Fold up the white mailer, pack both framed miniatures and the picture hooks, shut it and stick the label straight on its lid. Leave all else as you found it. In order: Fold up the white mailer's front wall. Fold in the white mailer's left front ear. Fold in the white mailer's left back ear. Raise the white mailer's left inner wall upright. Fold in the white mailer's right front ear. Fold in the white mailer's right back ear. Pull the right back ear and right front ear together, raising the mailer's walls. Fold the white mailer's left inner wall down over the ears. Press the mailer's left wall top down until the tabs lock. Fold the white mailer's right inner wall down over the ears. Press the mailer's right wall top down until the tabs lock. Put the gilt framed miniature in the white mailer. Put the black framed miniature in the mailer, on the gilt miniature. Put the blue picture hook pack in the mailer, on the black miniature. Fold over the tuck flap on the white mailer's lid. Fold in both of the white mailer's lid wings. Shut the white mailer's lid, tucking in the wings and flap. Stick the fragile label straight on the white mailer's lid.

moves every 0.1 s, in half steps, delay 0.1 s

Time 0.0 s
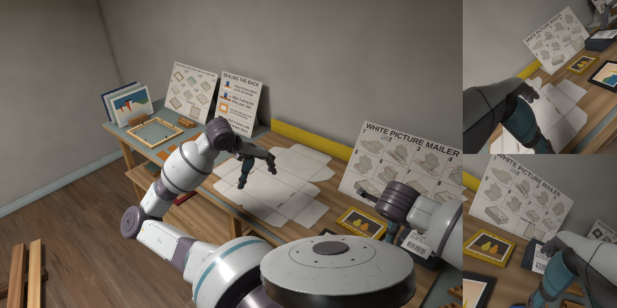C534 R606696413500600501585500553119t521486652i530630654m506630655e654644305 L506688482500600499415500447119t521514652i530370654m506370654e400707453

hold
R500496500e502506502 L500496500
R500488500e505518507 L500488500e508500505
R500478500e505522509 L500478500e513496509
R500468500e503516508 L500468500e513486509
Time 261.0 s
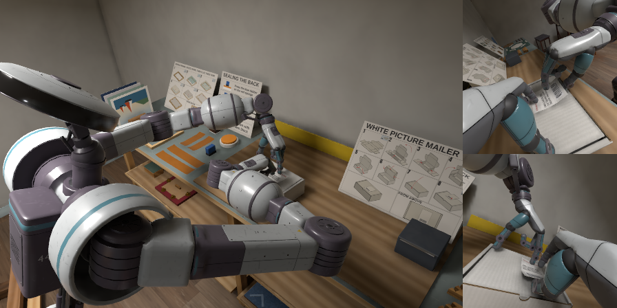C534 R516703505541585533579449533016t522532653i523583655m509553591e542666385 L521707527480598493437493577069t521502653i522381655m509445593e409657540

R492510500477492514500
R490510502470490518500e506478508
R489510500470490521500e505478510 Li500502500
R491508498474494525500e504484504
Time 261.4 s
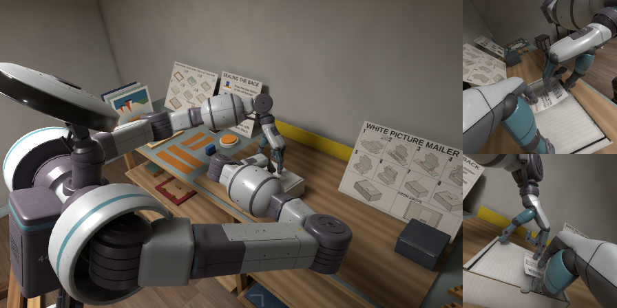C534 R513705504530593520582463545013t522535653i523583655m509554592e542663386 L521707527480598493437493577069t521502653i521381654m509445593e409657539

R493506493477496531500t499496501e503492500
R494502492479498532500e503494497
R491500492480500533500t498493501e501496499
R490498491482500532500t498491502e501496501 Li499503501
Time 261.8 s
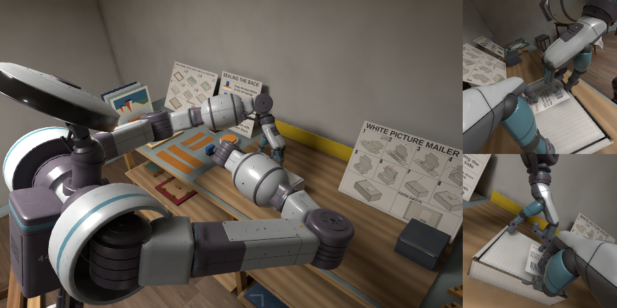C534 R510706502510599505585489551012t522536653i523583655m509554592e543662386 L521707527480598493437493577069t521502653i522381654m509445593e409657539

R493498493483500530500t499498500
R498506496485500525500t500501500
R503516500489500517500
R501506501
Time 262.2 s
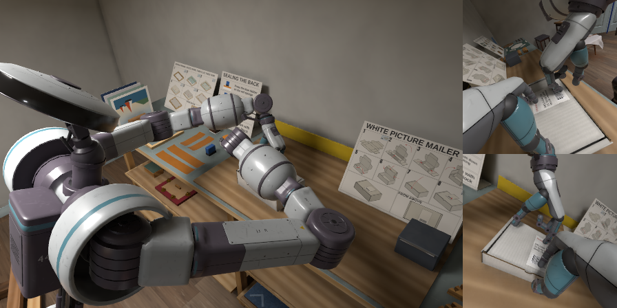C534 R508706500490599494585511551016t521532654i523583655m509554592e543662386 L521707527480598493437493577069t521502653i521381655m509445593e409657540

R500494500i500501500
R501482501 Li500503501
R503474503
R503484503499500501500
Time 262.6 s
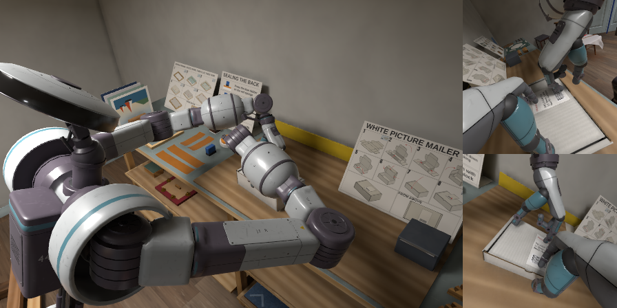C534 R508703500488599493585514551016t521532654i523583655m509554592e543661387 L521707527480598493437493577069t521502653i521381655m509445593e409657540

hold
R504502501 Li500504500
hold
hold
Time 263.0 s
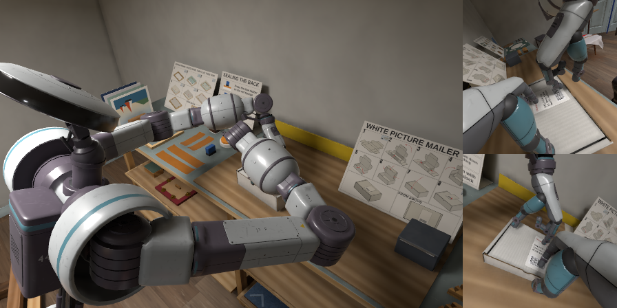C534 R508701500488599492585514551016t521532654i523583655m509554592e543660387 L521707527480598493437493577069t521502653i521381655m509445593e409657540

hold
hold
R502502504
hold
hold
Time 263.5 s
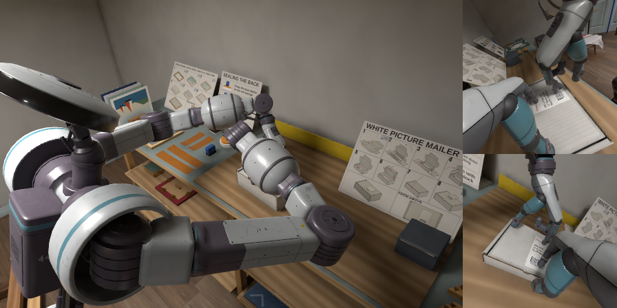C534 R508701500488599492585514551016t521532654i523583655m509554592e543660387 L521707527480598493437493577069t521502653i522381654m509445593e409657540

hold
L486494509
L472474518
R501502501 L445470536e453478525
R500500497 L421482547i500498500e429484530
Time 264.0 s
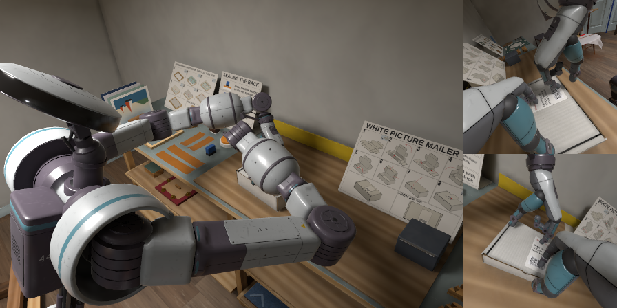C534 R508702501488599492585515551016t521532654i523583655m509554592e543660387 L518704529478597494437491577067t521502653i521385655m509445593e404654542

R506502484497500503500 L410502553
R512504473496500507500 L423514546i500498500
R517510472496500507500 L457528529
R515516478e506498476 L486538509i500499500
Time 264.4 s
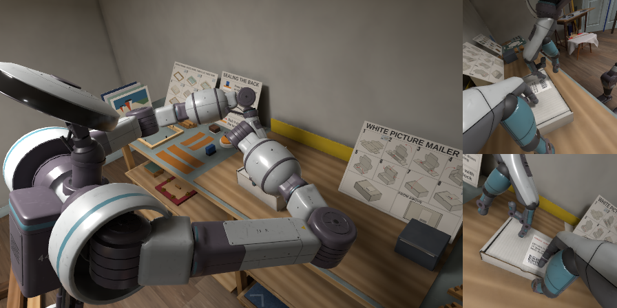C534 R509702497485598491584518551016t521532654i523583655m509554592e544661383 L501704540478597495437490577068t521502653i521382655m509445593e390655547

R509522487 L500530500
R503520497499500501500
R501518501 L500516500
Li500498499
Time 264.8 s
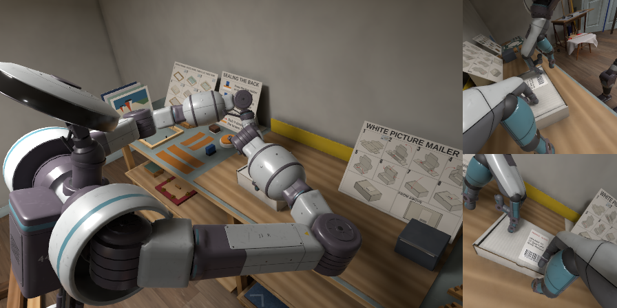C534 R511705494484598490584519550016t521532654i523583655m509554592e544661381 L500707540479598494437491577068t521502653i521383655m509445593e390657546

R501506501
hold
R504506504 Li499498499
R518506516
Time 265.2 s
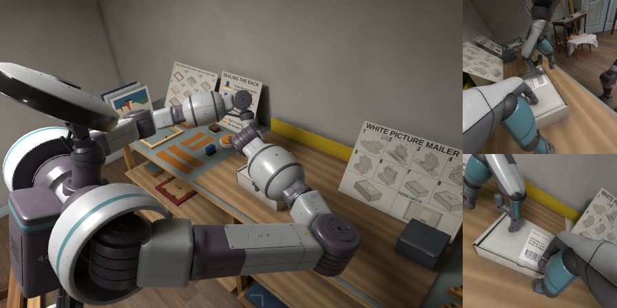C534 R511706495484598490584519550015t521532654i523582654m509554592e544661381 L501707540479598493437492577068t521502653i522383655m509445593e390657546

R535504530i499503501
R547504538 L501514501
R548504539i499506502 Li500498500
R548506539e499490518
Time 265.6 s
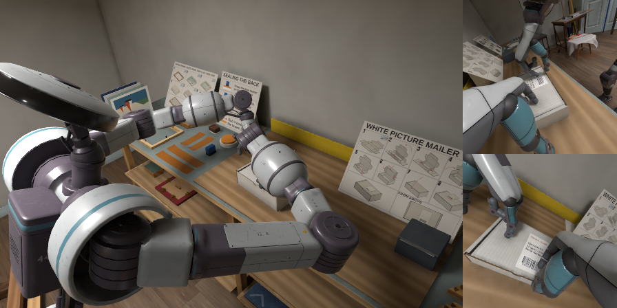C534 R518705500484598489584520550014t521532654i523579654m509554592e544660384 L500707540479598493437492577068t521502653i521382654m509445593e390657546

R548506539i498508502e499488518 Li500498501
R548506539i498509502
R541506541i498511502
R516508542i498511501
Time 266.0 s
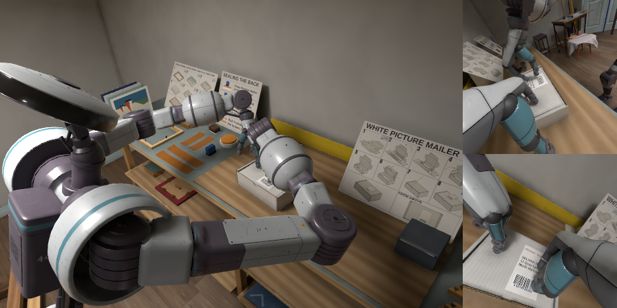C534 R527705508483598489584520551014t521532654i523579655m509554592e543658389 L500707540479598493437492577068t521502653i521382655m509445593e390657546

R487510537i498512501 Li500497499
R467510516i498511501
R457512488i499509501e498508496
R452514469e502508483
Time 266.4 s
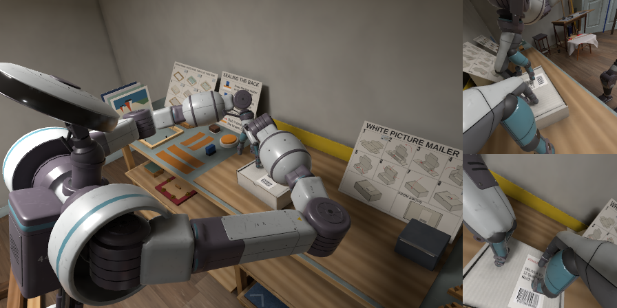C534 R524704513484598490585519550019t521532654i522590656m509554592e542659392 L500707540480598493437492577068t521502653i522382655m509445593e390657546

R452516464i500498500e503512481
R453516462i500494500e502514483
R453516462i501492499e501514484
R453514465i501491499e499512486
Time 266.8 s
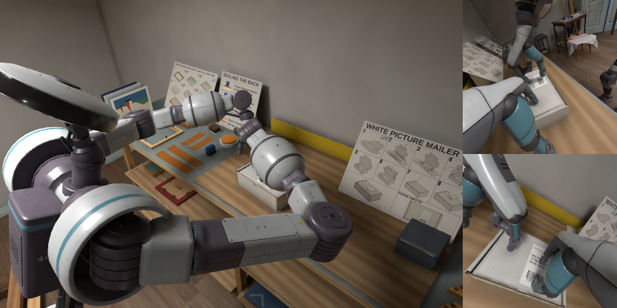C534 R514704505485599491585517551020t521532654i521592656m509554592e543660388 L500707540480598493437492577068t521502653i522382655m509445593e390657546

R453514471i501492499e497512494 Li499497499
R459510497i501494499e492508517
R470508527
R499506543 Li499496499
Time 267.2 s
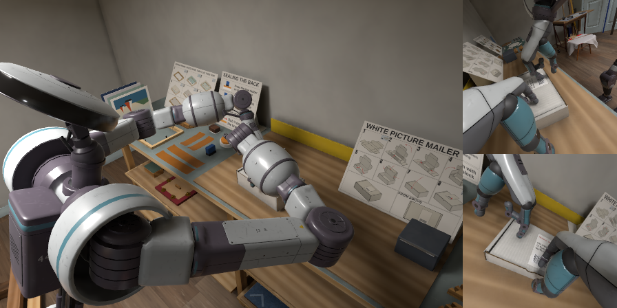C534 R505706502484598490584518550015t521532654i523582654m509554592e541662391 L500707540479598493437492577068t521502653i521383655m509445593e390657546

R529504543
R546504539i499502501
R548504536i499503501
R547504535i499505502e499488513
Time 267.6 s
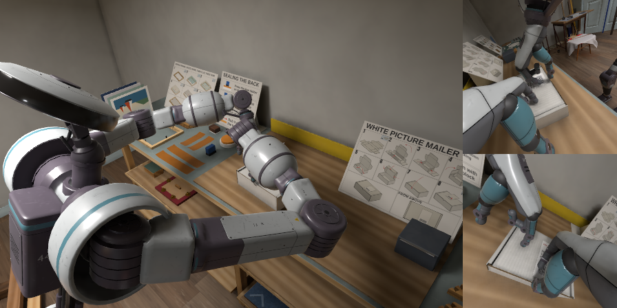C534 R510706511484598489584520550013t521532654i523578654m509554592e540661396 L500707540479598493437492577069t521502653i521381654m509445593e390657546

R547504538i499507502e498488514
R547506538i499508502e496490516
R544508535i499508501e496494516
R529508521i498509501 Li500497500
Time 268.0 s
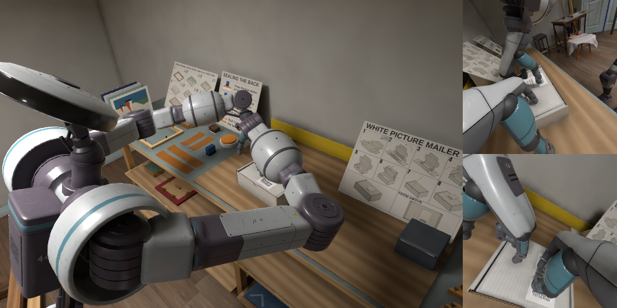C534 R520705518483598489584520550013t521532654i523579654m509554592e539658399 L500707540479598493437492577068t521502653i521382654m509445593e390657546

R513508509i498510501
Ri498511502
Ri498511502
R504504498t500499500i498512502
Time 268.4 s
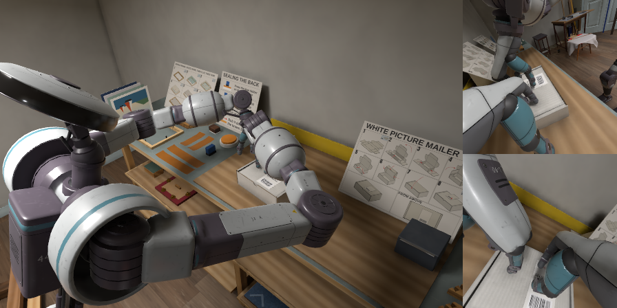C534 R522705520484598489584519551014t521532654i523581654m509554592e539658400 L500707540479598493437492577068t521502653i521382655m509445593e390657546

R505482491t500496500i498516501
R508458477500498500500t500492500i497519500 L501510499
R517446455506488497500t500490500i499510499 L501486499
R527448435510476493500t500489500e536476411 L497456500504498504500e498472509
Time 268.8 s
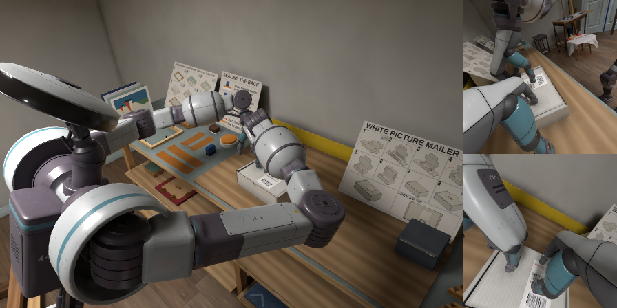C534 R523699517484598490583519552029t521527654i521599655m509554592e542656394 L500707540479598493437492577069t521502653i521381655m509445593e390657547

R533456419512470492500t500489500i500502500e538476388 L479428511506492497500i500501500e463464517
R533458416514466491500t501491500i501503500 L454420526507484487500i500502500e425466523
R530464417514466491500 L434424540506478481500i500502500e392474523
R531464419514466491500t500497500 L427426547508476480500i500501500
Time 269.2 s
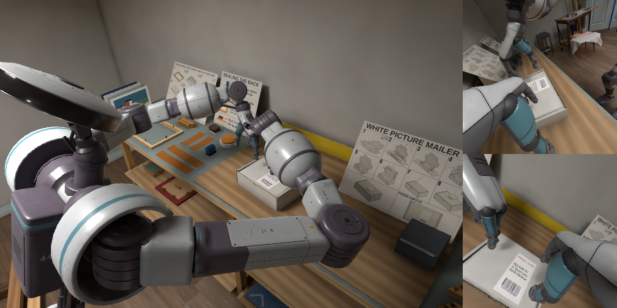C534 R531690501493600497571507570043t521514654i521602655m509554592e549651370 L495693544484599496431492572069t521502653i521381654m509445593e376650551

R532470418512466492500 L426432548506476479500
R536468416512464492500 L435434544505478480500
R539466416514464491500 L460458526504486487500
R538466418514466491500 L485486508
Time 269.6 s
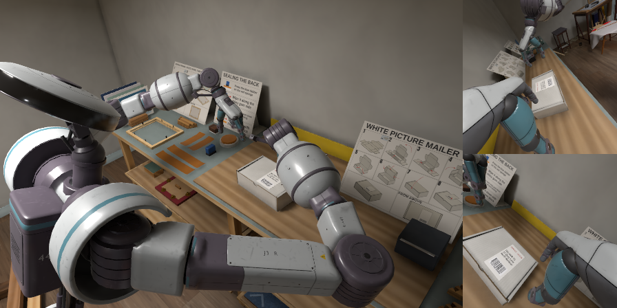C534 R538682484501600506551495586046t521513654i522603655m509554592e549648343 L481678554500600500419500559069t521502653i521382654m509445593e354646552

R538468418512466492500e482470372
R536468425512468492500e478466382
R522480452508480497500
R506492481
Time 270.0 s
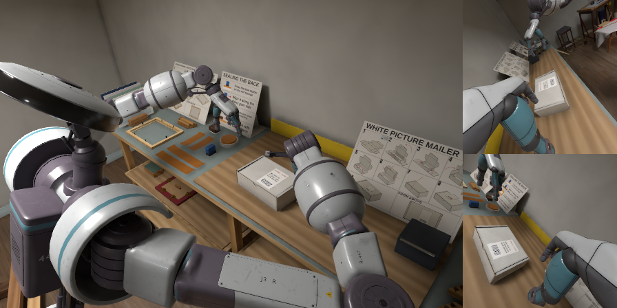C534 R546675468506599516529483594046t521512654i522603655m509554592e546642320 L481678554500600500419500559069t521502653i521382654m509445593e354646552

hold
hold
R501504501500500500500
hold
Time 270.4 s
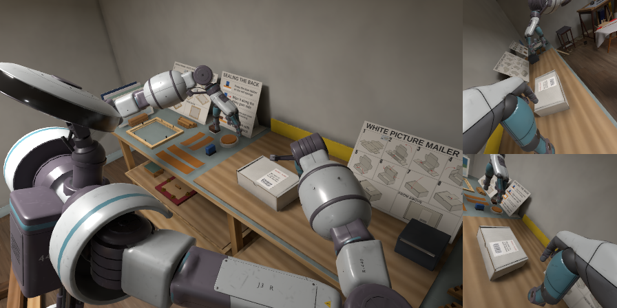C534 R546675468505599516528483595046t521513654i522603655m509554592e546642320 L480678554500600500419500559069t521502653i521382654m509445593e354646552

hold
L500500497
hold
hold
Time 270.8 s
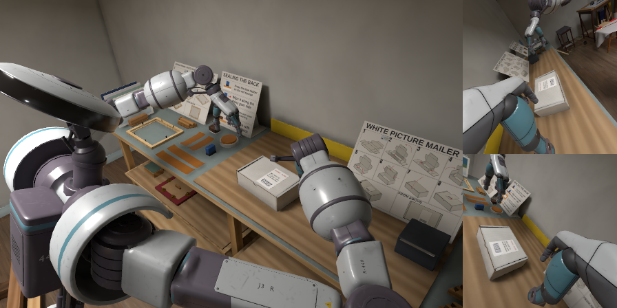C534 R546675468505599516528483595046t521513654i522603655m509554592e545642320 L481677553500600500419500559069t521502653i521382654m509445593e354646552

hold
R500500500
hold
hold
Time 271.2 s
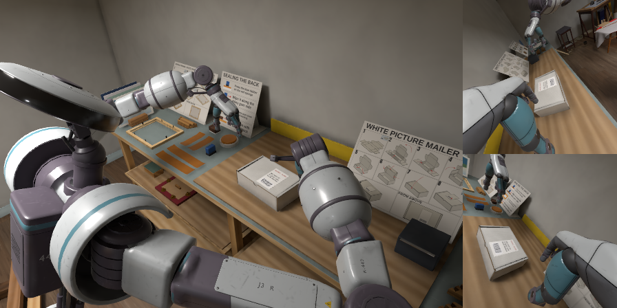C534 R546675468505599516528483595046t521513654i522603655m509554592e546642320 L481678553500600500419500559069t521502653i521382654m509445593e354646552

hold
hold
hold
hold
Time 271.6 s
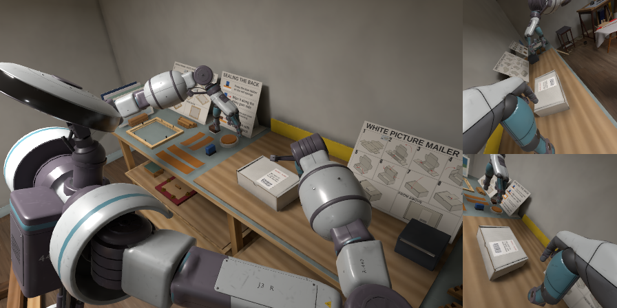C534 R546675468505599516528483595046t521513654i522603655m509554592e546642320 L481678553500600500419500559069t521502653i521382654m509445593e354646552

done
